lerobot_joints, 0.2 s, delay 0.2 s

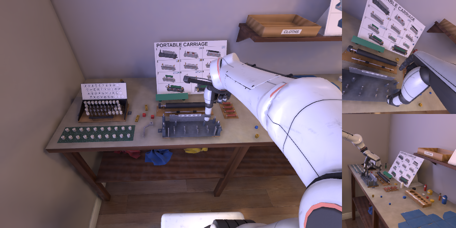R joints 2 -12 123 -27 41 16, 553 -27 133, -1 1 -100, 95 -30 -1, 72, tips 22 1 177, 22 127 178, 8 62 106, -14 57 94, -30 56 85. Torso joints 409. Base. Camera 22 155 628, 71 -2 -71, -2 -100 0
{"j1.pos": 1.5, "j2.pos": -12.3, "j3.pos": 122.9, "j4.pos": -26.7, "j5.pos": 40.6, "j6.pos": 16.2, "grip.pos": 53, "thumb_x.pos": 21.7, "thumb_y.pos": 0.8, "thumb_z.pos": 176.8, "index_x.pos": 21.6, "index_y.pos": 126.5, "index_z.pos": 178.4, "middle_x.pos": 8.5, "middle_y.pos": 61.9, "middle_z.pos": 105.9, "ring_x.pos": -13.9, "ring_y.pos": 57.2, "ring_z.pos": 94.0, "little_x.pos": -30.3, "little_y.pos": 55.6, "little_z.pos": 84.9, "t1.pos": 409.0, "forward.pos": 0.0, "left.pos": 0.0, "turn_left.pos": 0.0}

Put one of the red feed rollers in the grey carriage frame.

{"j1.pos": 0.9, "j2.pos": -6.7, "j3.pos": 118.8, "j4.pos": -45.7, "j5.pos": 48.7, "j6.pos": 43.5, "grip.pos": 36, "thumb_x.pos": 21.6, "thumb_y.pos": 16.9, "thumb_z.pos": 176.9, "index_x.pos": 21.6, "index_y.pos": 111.6, "index_z.pos": 178.3, "middle_x.pos": 8.5, "middle_y.pos": 61.8, "middle_z.pos": 105.8, "ring_x.pos": -14.1, "ring_y.pos": 56.6, "ring_z.pos": 94.3, "little_x.pos": -30.0, "little_y.pos": 55.6, "little_z.pos": 85.0, "t1.pos": 409.0, "forward.pos": 0.0, "left.pos": -0.1, "turn_left.pos": 0.0}
